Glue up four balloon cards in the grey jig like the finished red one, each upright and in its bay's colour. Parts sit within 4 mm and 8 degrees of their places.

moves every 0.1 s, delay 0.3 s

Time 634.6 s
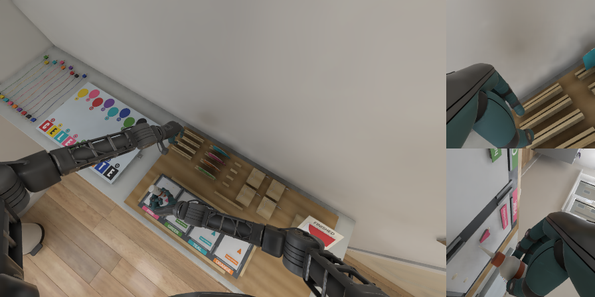C569 R432696274448534578423520440027t515525625i524567626m506567625r489543555e556642226 L450688335500600499446499416013t515473624i515434625m507456574r490460566e381592262 E503569

R509493500
R525498498
R538501498
R542500497
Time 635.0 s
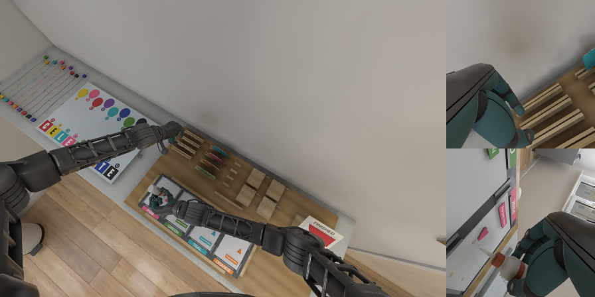C569 R432694274448535578423521439027t514525624i524567626m506568625r489543555e557642227 L449688335500600499446499416013t515473624i515434625m507456574r490460566e381592262 E503569

R540500497
R534500497
R522504498
R511507498
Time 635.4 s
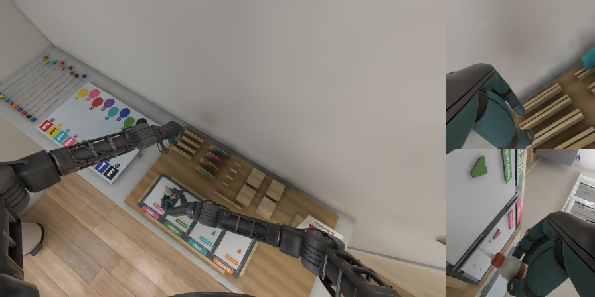C569 R447694273448535578423521439027t514525624i524567626m506568625r489543555e570642226 L450688335500600499446499416013t515473624i515434625m507456574r490460566e381592262 E503569

R503506499t502508499
hold
R498496501
R499493500
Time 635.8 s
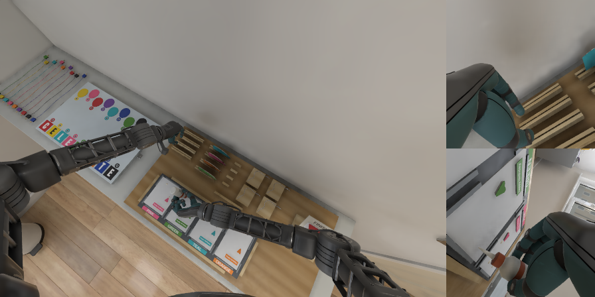C569 R455696272448535578423520439027t514525624i524567626m506568625r489543555e579641226 L449688335500600499446499416013t515473624i515434625m507456574r490460566e381592262 E503569

R512493493
R526498484
R525504484
R513507492
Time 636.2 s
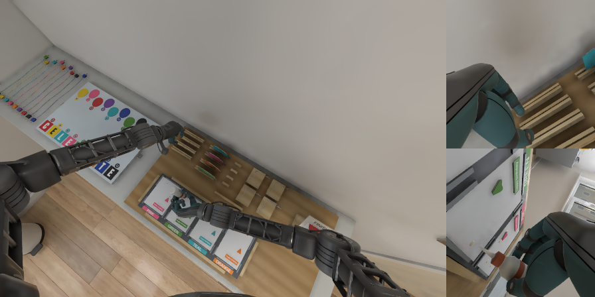C569 R455694272448535578423520439027t515525625i524567626m506568625r489543555e579641225 L449688335500600499446499416013t515473624i515434625m507456574r490460566e381592262 E503569

R503506499
R500502500
R498497501
R495492501
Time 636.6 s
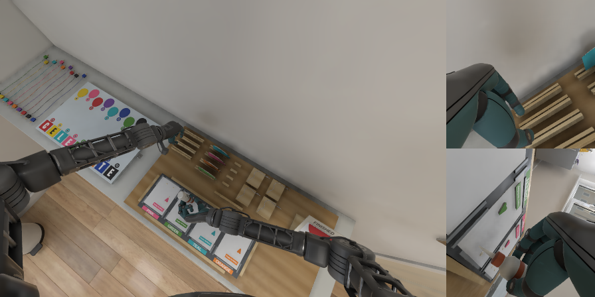C569 R463696267448535578423520439027t515525625i524567626m506568625r489543555e586640221 L449688335500600499446499416013t515473624i515434625m507456574r490460566e381592262 E503569

R493494492
R491497480
R490500472
R491499475
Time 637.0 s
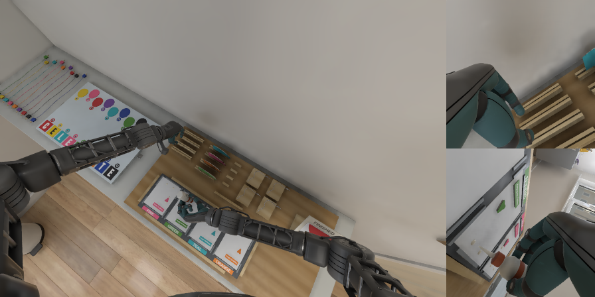C569 R462694267448535578423521439027t515525625i524567626m506568625r489543555e586640221 L450688335500600499446499416013t515473624i515434625m507456574r490460566e381592262 E503569

R494499484
hold
R500500500
hold
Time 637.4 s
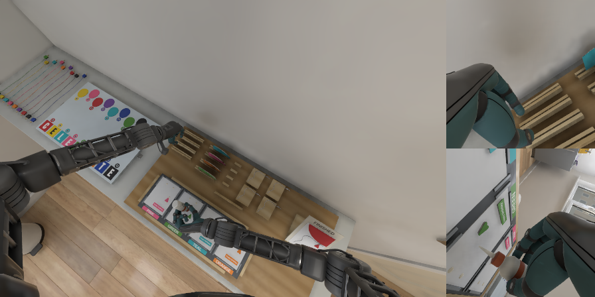C569 R458694257448535578423520439027t515525625i524567626m506568625r489543555e584642212 L450688335500600499446499416013t515473624i515434625m507456574r490460566e381592262 E503569

hold
hold
R502505499
R504508497500500501500
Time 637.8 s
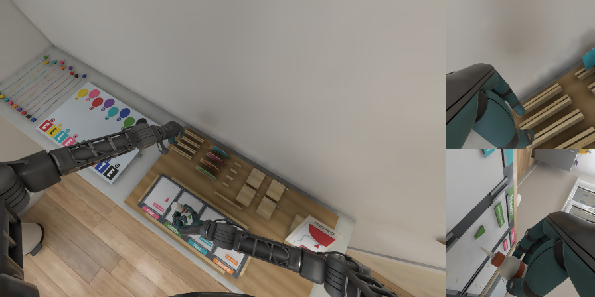C569 R458694257448535578423521439027t515525625i524567626m506568625r489543555e583643211 L450688335500600499446499416013t515473624i515434625m507456574r490460566e381592262 E503569

R504507497
hold
R498496501
R498493502
R509493502
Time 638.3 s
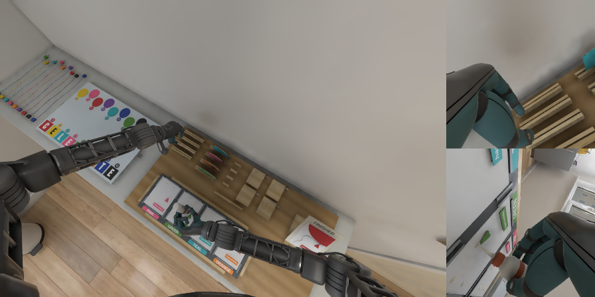C569 R459696256447534578423520439027t515525625i524567626m506568625r489543555e584642210 L450688335500600499446499416013t515473624i515434625m507456574r490460566e381592262 E503569

R525498500
R539500498
R544500497
R541499498
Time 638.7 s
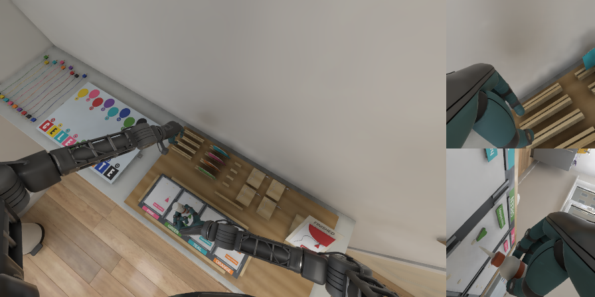C569 R459694256447534578423520439027t515525625i524567626m506568625r489543555e585642210 L449688335500600499446499416013t515473624i515434625m507456574r490460566e381592262 E503569

R534500498
R522504498
R511507498
R503506498
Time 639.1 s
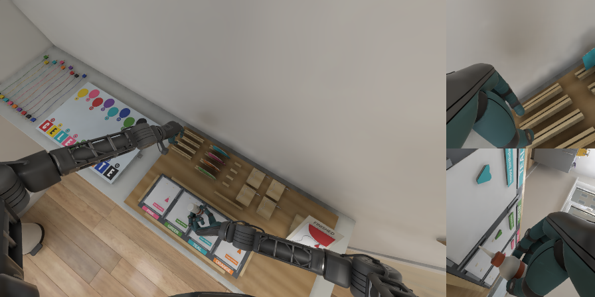C569 R476694255447535578423520439027t515525625i524567626m506568625r489543555e599636210 L450688335500600499446499416013t515473624i515434625m507456574r490460566e381592262 E503569

R500502499t500508498
R498496501
R499493501
R511494493
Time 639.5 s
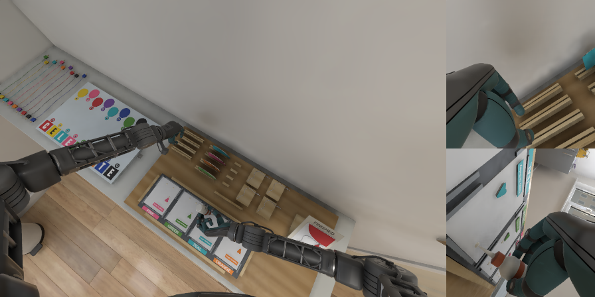C569 R482696254447534578423520439027t515525625i524567626m506568625r489543555e603634209 L449688335500600499446499416013t515473624i515434625m507456574r490460566e381592262 E503569

R526498484
R526504484
R514507492
hold
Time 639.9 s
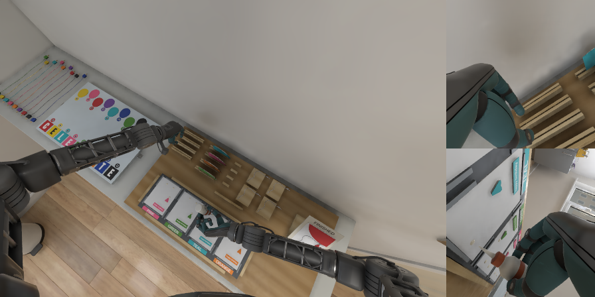C569 R483694254447534578423520439027t515525625i524567626m506568625r489543555e605633208 L449688335500600499446499416013t515473624i515434625m507456574r490460566e381592262 E503569

hold
R498497501
R496493500
R493493492
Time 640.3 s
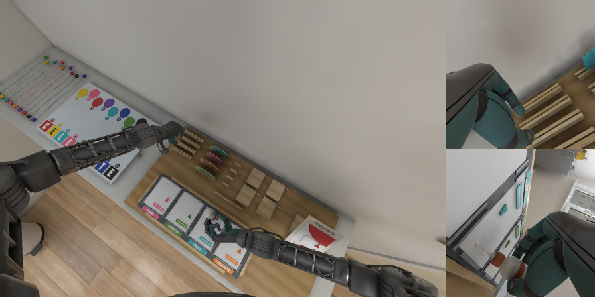C569 R490696249447534578423520439027t515525625i524567626m506568625r489543555e609630205 L449688335500600499446499416013t515473624i515434625m507456574r490460566e381592262 E503569

R491497481
R490500473
R490500474
R494500483
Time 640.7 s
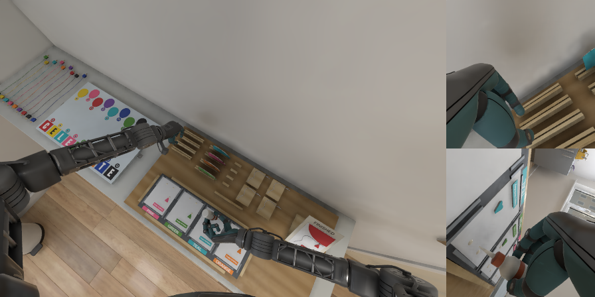C569 R488694249447534578423520439027t515525625i524567626m506568625r489543555e609630204 L450688335500600499446499416013t515473624i515434625m507456574r490460566e381592262 E503569

hold
hold
hold
R502504499
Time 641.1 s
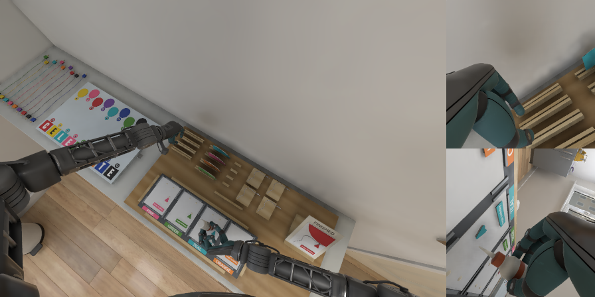C569 R485694239447534578423520439027t515525625i524567626m506568625r489543555e606632195 L450688335500600499446499416013t515473624i515434625m507456574r490460566e381592262 E503569

R505508499
hold
hold
R498496501
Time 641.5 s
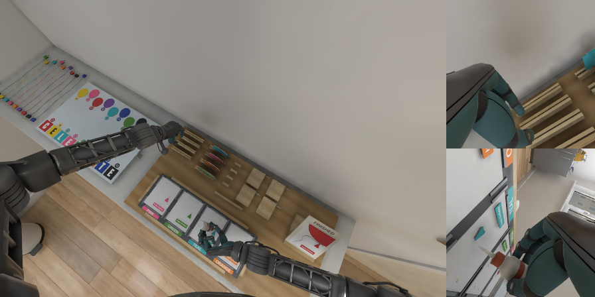C569 R485694239447534578423520439027t515525625i524567626m506568625r489543555e606632195 L450688335500600499446499416013t515473624i515434625m507456574r490460566e381592262 E503569

R498493502
R510494501
R525497500
R539500498
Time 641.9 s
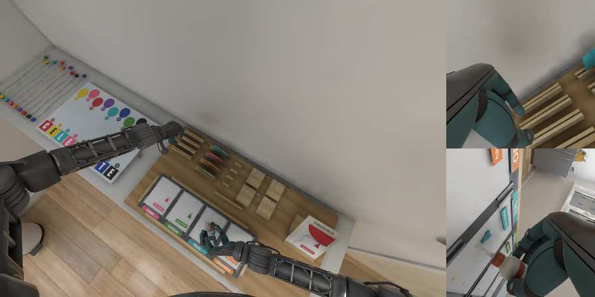C569 R485695239447534578423520439027t515525625i524567626m506568625r489543555e607632195 L450688335500600499446499416013t515473624i515434625m507456574r490460566e381592262 E503569

R543500497
R541500497
R535501498e522479504
R522504498e512487504
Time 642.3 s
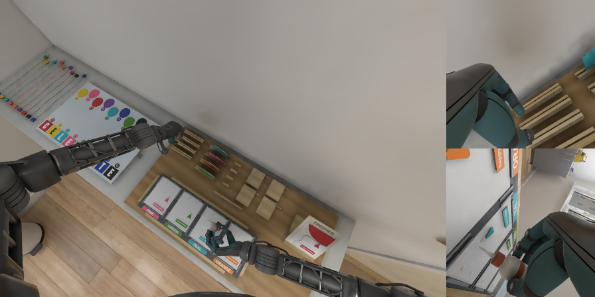C569 R496694239448534578423520439027t515525625i524567626m506568625r489543555e616624195 L450688335500600499446499416013t515473624i515434625m507456574r490460566e381592262 E503569

R511507498e504496501
hold
hold
R498496502
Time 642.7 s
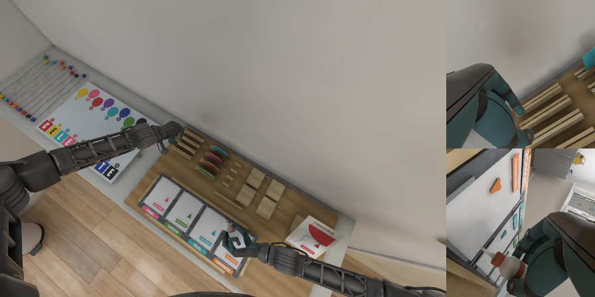C569 R508694238448535578423520439027t515525625i524567626m506568625r489543555e622618196 L450688335500600499446499416013t515473624i515434625m507456574r490460566e381592262 E503569

R499493501
R512494493
R526498483
R525504484
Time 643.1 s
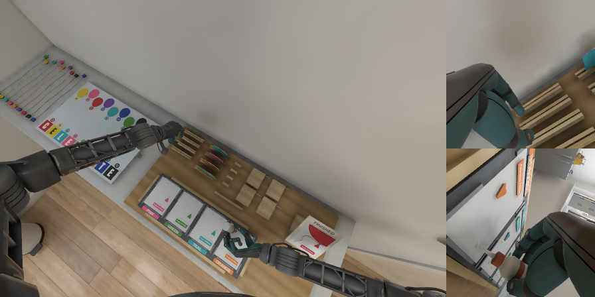C569 R509695237447534578423520439027t515525625i524567626m506568625r489543555e622618196 L450688335500600499446499416013t515473624i515434625m507456574r490460566e381592262 E503569

R513507492
R503506499
hold
R499496501
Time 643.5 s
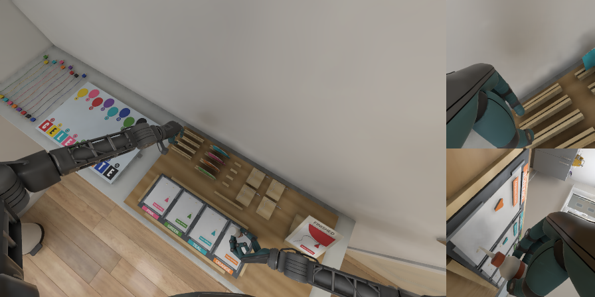C569 R516694233448535578423520439027t515525625i524567626m506568625r489543555e626613193 L450688335500600499446499416013t515473624i515434625m507456574r490460566e381592262 E503569

R496493500
R493494491
R491497480
R490499473
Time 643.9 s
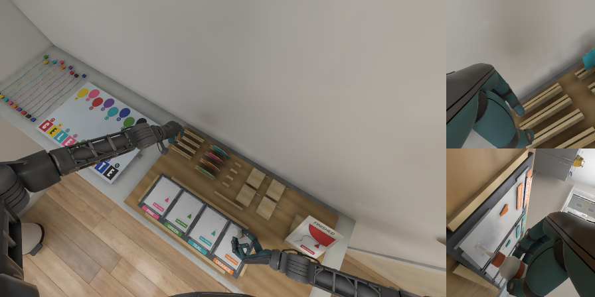C569 R517695232448534578423520439027t515525625i524567626m506568625r489543555e626613193 L450688335500600499446499416013t515473624i515434625m507456574r490460566e381592262 E503569

R490499475
R493500484
hold
hold
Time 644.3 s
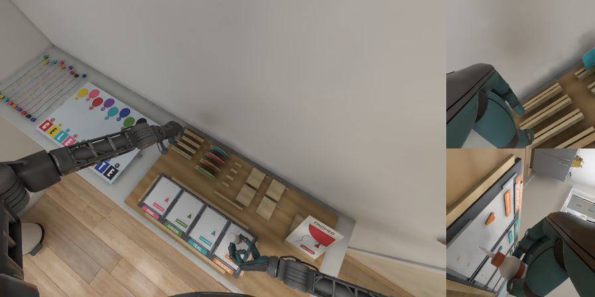C569 R513694226448534578423520439027t515525625i524567626m506568625r489543555e625613187 L450688335500600499446499416013t515473624i515434625m507456574r490460566e381592262 E503569

hold
R503504499
R505507498499500500500
R505507499
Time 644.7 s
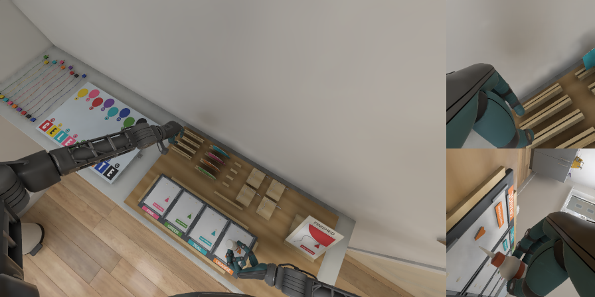C569 R512694222448534578423520440027t515525625i524567626m506568625r489543555e623614184 L450688335500600499446499416013t515473624i515434625m507456574r490460566e381592262 E503569

R502502500
R498496501
R496492501
R497494501
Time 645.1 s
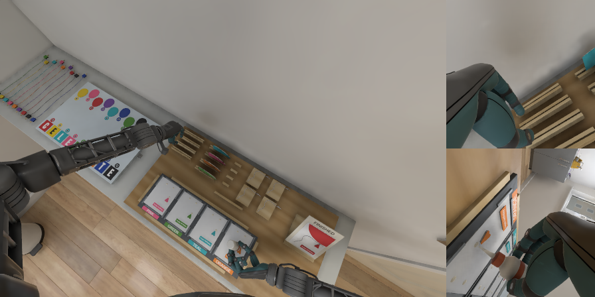C569 R513696222448535578423519439027t515525625i524567626m506568625r489543555e623614185 L450688335500600499446499416013t515473624i515434625m507456574r490460566e381592262 E503569

hold
hold
R500490500497502502500 L508501492
R501481498493505505500 L516503482
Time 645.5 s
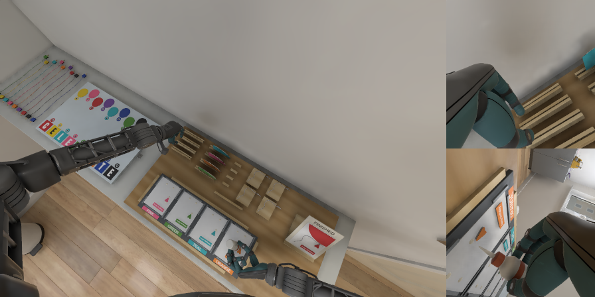C569 R512694222448535578423519439027t515525625i524567626m506568625r489543555e624613185 L450688335500600499446499416013t515473624i515434625m507456574r490460566e381592262 E503569

R504482494481512511500 L529506468500501500500
R505489490470518518500 L536507459e502516492
R507494490464522522500 L542507454e505519493
R508497490464523523500 L542507454e508521493
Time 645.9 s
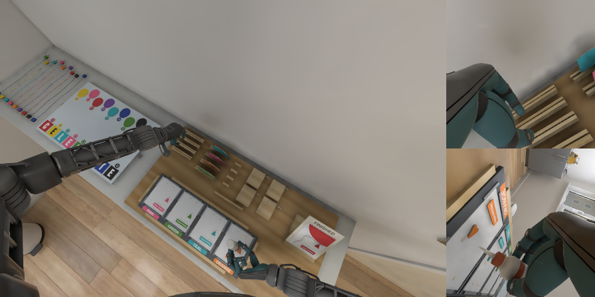C569 R512690222449537578421514441027t515525625i524567626m506568625r489543555e625611184 L453689332500600499446499416013t515473624i515434625m507456574r490460566e381593261 E503569

R509499491464522524500 L540507455e510523494
R509500491464522525500 L536506459e511521495
R510500492465522526500 L528505469e511517497
R511500491466522527500 L520503479e509512499
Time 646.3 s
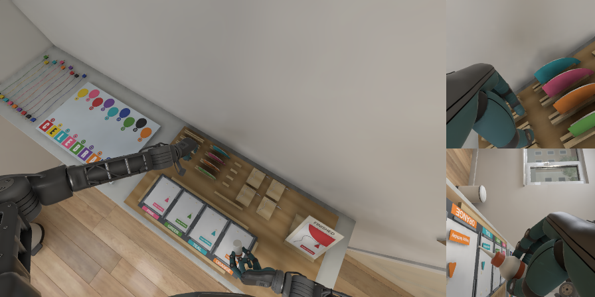C569 R516688217457560567410463476027t515525625i524567626m506568625r489543555e627608183 L470692312499600499445499417013t515473624i515434625m507456574r490460566e383603257 E503569

R512501492467522528500 L510502489
R514501493468523529500
R515501492469523530500
R516503492470523531500
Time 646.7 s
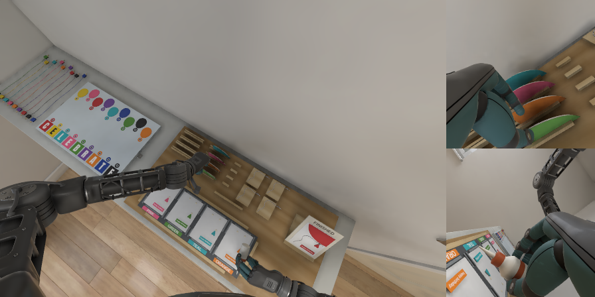C569 R520688213449571548432433528027t515525625i524567626m506568625r489543555e627608182 L481694300499600499445499417013t515473624i515434625m507456574r490460566e387609256 E503569

R518503492473523532500
R519503491475523533500t502508498
R521503491477524534500e489510492
R522504491478524534500
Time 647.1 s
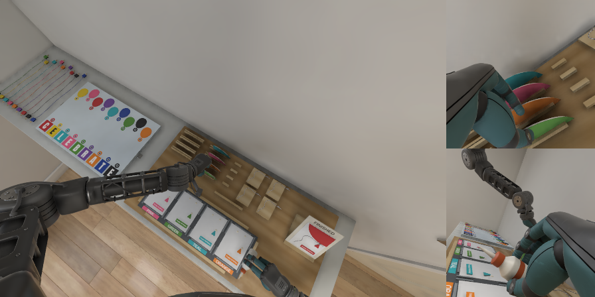C569 R525689210435566538471433568027t515525625i524567626m506568625r489543555e625609180 L481694300499600499445499417013t515473624i515434625m507456574r490460566e387609256 E503569

R524505490481524535500
R526505488484524535500
R525507487488524533500
R523511488491521529500
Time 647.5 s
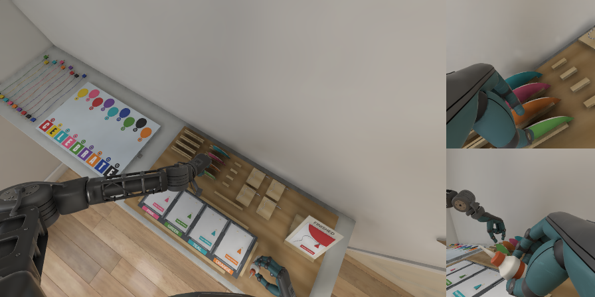C569 R533689206421544543525459588027t516525624i524567626m506568625r489543555e621613177 L481694300499600499445499417013t515473624i515434625m507456574r490460566e387609256 E503569

R515516491495514520500
R508518496498508510500
R502513500
R500506501499501501500t500507499
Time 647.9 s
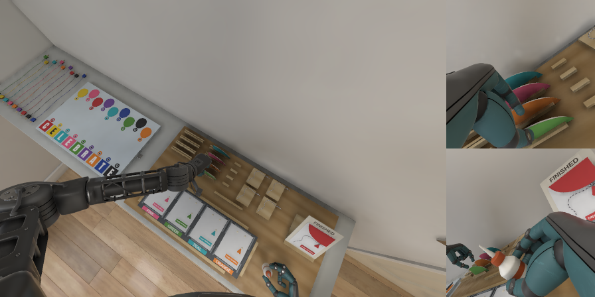C569 R543691202424517563563495577027t516525624i524567626m506568625r489543555e614618171 L481694300499600499445499417013t515473624i515434625m507456574r490460566e387609256 E503569

hold
hold
R499503499500500499500
R499507499
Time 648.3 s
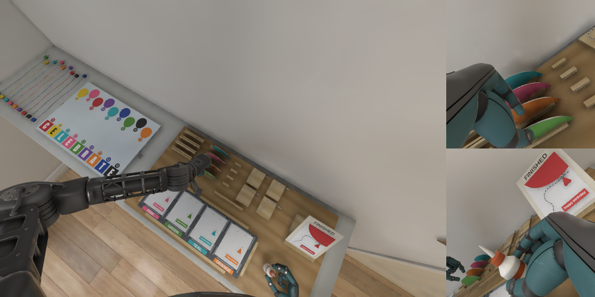C569 R545696201428511568569503573027t516525624i524567626m506568625r489543555e609621169 L481694300499600499445499417013t515473624i515434625m507456574r490460566e387609256 E503569

R498510499500499499500
R499511499500499499500
R500509499
R500506499
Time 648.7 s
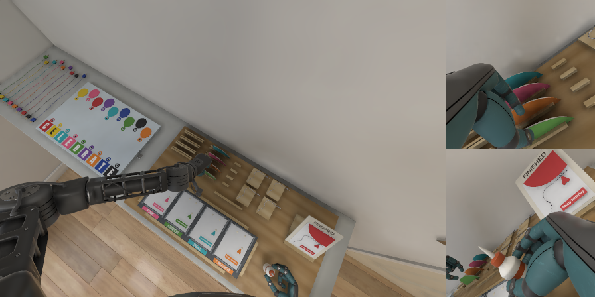C569 R545697201428512568569503573027t515525625i524567626m506568625r489543555e608622169 L481694300499600499445499417013t515473624i515434625m507456574r490460566e387609256 E503569

R500503500
hold
hold
Rt500506499i499497499m500498499
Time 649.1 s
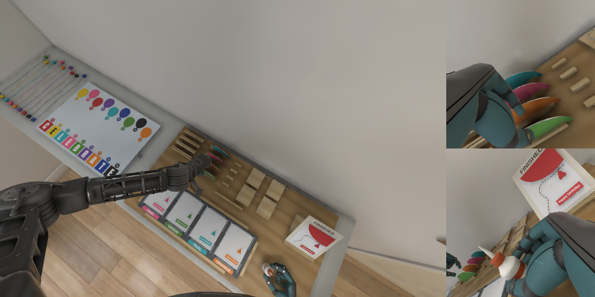C569 R545701201427512567568502573027t515525625i524567626m506568625r489543555e606624169 L481694300499600499445499417013t515473624i515434625m507456574r490460566e387609256 E503569

Rt500502500i500499500m500499500
Rt500499500i500501500m500501500
Rt500497500i500503500m500503500
Rt500495500i500505500m500505500
Rt500488500i500512500m500512500r500498504
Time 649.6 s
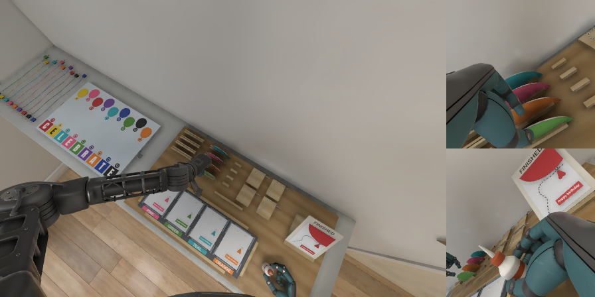C569 R545701201427512567568502573028t516525625i524568626m506568625r489543555e606624169 L481694300499600499445499417013t515473624i515434625m507456574r490460566e387609256 E503569

Rt500491500m500510500r501497506
Rm500506500r501498507
Rr500499506
Rr500500504
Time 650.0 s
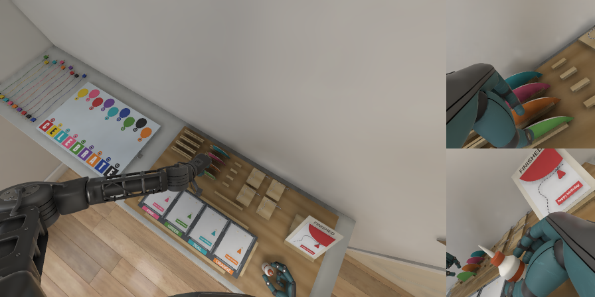C569 R545701201427513567568502573041t516518625i524574626m506575625r489543556e606624169 L481694300499600499445499417013t515473624i515434625m507456574r490460566e387609256 E503569

R500500499
R505498495r500500501
R512496489i500499500
R521489481
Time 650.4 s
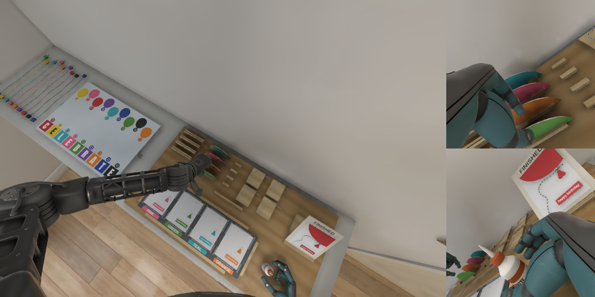C569 R545701201427513567568502573053t515513625i524581626m506580625r490540565e606624169 L481694300499600499445499417013t515473624i515434625m507456574r490460566e387609256 E503569

R525483478
R518487483
R508495493
hold
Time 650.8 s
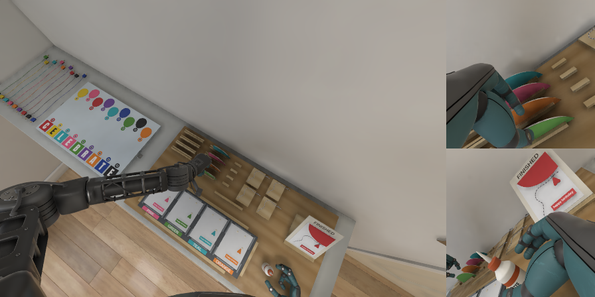C569 R550698195427513567568502573053t515513625i524580626m506580625r490540566e610620167 L481694300499600499445499417013t515473624i515434625m507456574r490460566e387609256 E503569

hold
L501509500t500496500i500505500
R500500501 L500516501
L500517500t499496500i500505500
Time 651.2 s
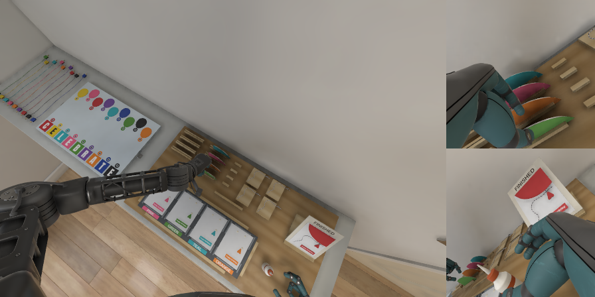C569 R554696192427513567568502573053t515513625i524580626m506580625r490540566e611618167 L481694300499600499445499417013t515473624i515434625m507456574r490460566e387609256 E503569

L500512501t500497500i501505500
Lt500497500i501505500
Lt500497500i501506500
L500500500t500497500i500505500
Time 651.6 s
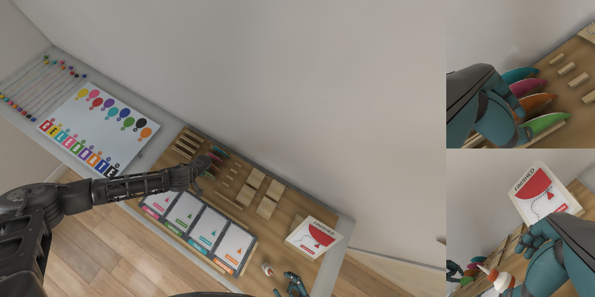C569 R554696192427513567568502573053t515513625i524580626m506580625r490540566e611618167 L481699300499600499445499417007t515469624i515438626m507456574r490460566e388611256 E503569

Lt500497501i501506500
L500500500t500496500
Lt499495500i500503499
Lt500498499i500503499
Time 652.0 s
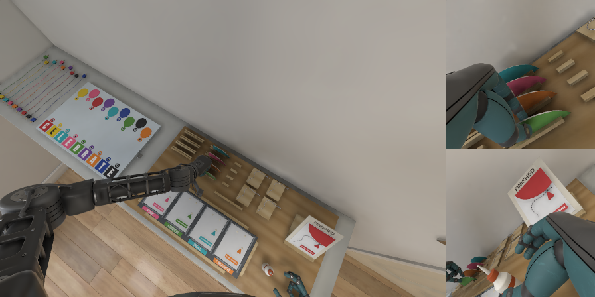C569 R554696192427513567568502573053t515513625i524580626m506580625r490540566e611618167 L481700300499600499445499417000t515465624i516446626m507456574r490460566e389612255 E503569

Lt501496498i501506498m500500498r500499498
Lm500500497r500500497
Lt500495499m500500497r500500497
Lm500500497r500500497
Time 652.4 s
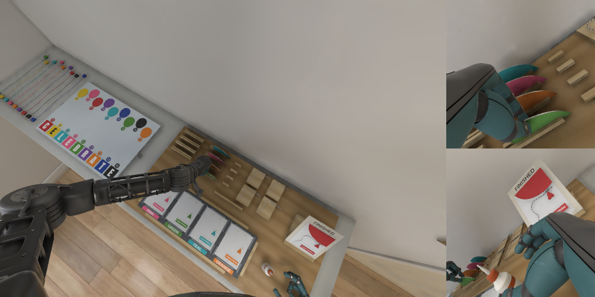C569 R554696192427513567568502573053t515513625i524580626m506580625r490540566e611618167 L481700300499600499445499417000t515463625i516447626m507456574r490460566e389612255 E503569

hold
R500498499t500494500i500506500m500506500 L500498500
R502491498t500483500i500518500m500518500e507495503 L500488500500500501500m500500498r500499499
R505482495t500476498i499521500m500524500e513489503 L499477499500503502500
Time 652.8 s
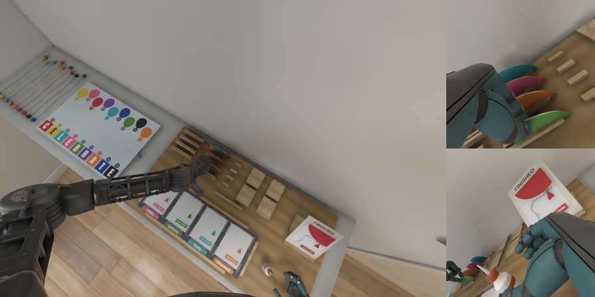C569 R554696192427513567568502573053t515513625i524580626m506580625r490540566e611618167 L481700300499600499445499417000t515463625i517449626m507456571r490460563e389612255 E503569

R511473491500500499500e519482502 L498473493499515505500
R514467486i500508498 L496476487498529509500
R514471487 L495486483497539512500e498464525
R510480491m500501500 L495496481496542514500e506465528
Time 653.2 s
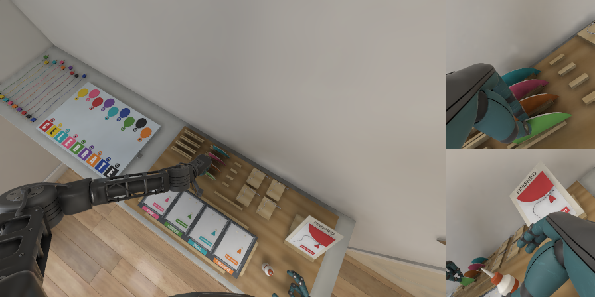C569 R555691191427513567568502573094t515493624i524601626m506602626r490540566e615614168 L480694300498600499442498419000t515463625i517448626m507456568r490459561e386607257 E503569

R505490495i500503499 L494503479496543514500e514470529
L494505479496544514500
L493506479497544514500
L494505479497543514500
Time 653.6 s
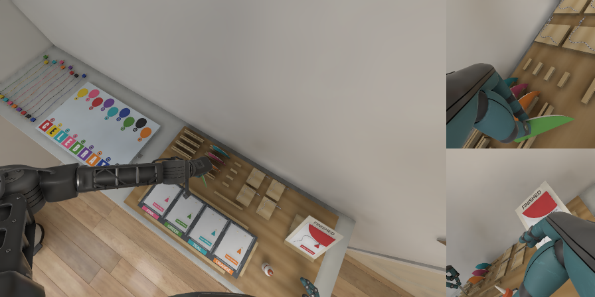C569 R560681187427514567568502573096t515488623i524603625m506606625r490540566e620608168 L478689294483598500413485453000t515463625i517448626m507456568r490459561e386596265 E503569

L493506478499543514500
L493506477501543513500
L491506476504544511500e517498510
L491505476507544510500t501495499e510504504
